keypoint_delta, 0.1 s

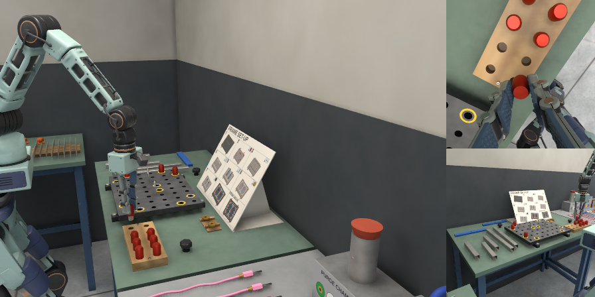R -296 534 1145, 1 100 0, -42 0 -91, 23. Base. Camera 1454, 0 29 96, 100 1 0

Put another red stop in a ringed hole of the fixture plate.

R483494546490500480509500521
